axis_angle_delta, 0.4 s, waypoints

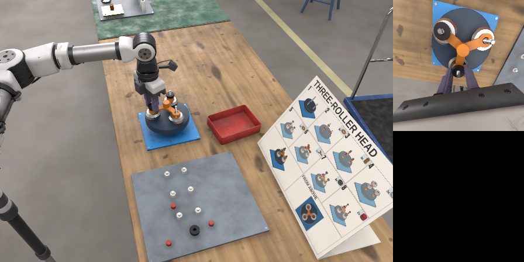R 575 438 107, 1 0 -100, 64 -77 0, 27. Base. Camera 706 -386 842, 2 69 -72, 100 -2 1

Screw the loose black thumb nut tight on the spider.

position: 0.0 0.1 0.0; rotation: 0.01 0.00 -1.00 4.6; gripper: 4.2
base: 0.0 0.0 0.0
